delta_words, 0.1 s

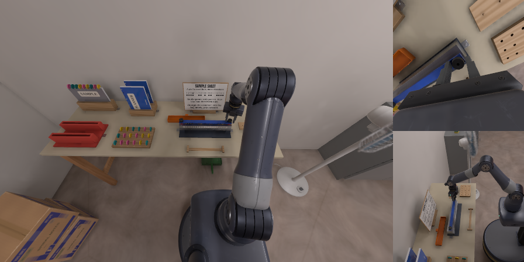R 214 614 567, 0 100 0, 94 0 -34, 36. Base. Head 0 52. Camera 723, 0 79 62, 100 0 0

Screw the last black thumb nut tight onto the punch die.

R right 0 ccw 1 B500500500 E499500
